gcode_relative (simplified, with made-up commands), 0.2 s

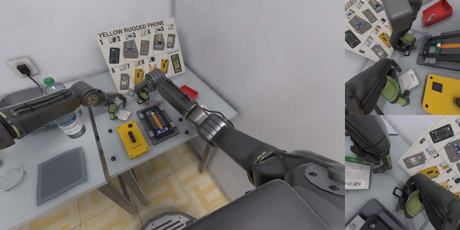R 672 -113 -1, 5 1 -100, 95 31 5, 9, tips 18 29 107, 18 63 108, 6 43 64, -9 41 57, -21 40 52. L 614 7 21, -1 0 -100, -79 62 0, 39, tips 15 -10 115, 15 -84 116, 7 -44 74, -10 -40 66, -21 -39 59. Base. Head -23 49. Camera 96 -31 537, 60 -26 -76, -39 -92 0

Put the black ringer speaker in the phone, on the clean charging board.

T1 G91 G1 X0.2 Y0.3 Z2.4 A0.0 B0.0 C0.0 S0.0
T1 M100 (middle) 0.6 1.0 -0.7
T1 M100 (little) -0.4 0.9 -1.1
T2 G91 G1 X0.0 Y0.0 Z0.0 A0.0 B0.0 C0.0 S38.5
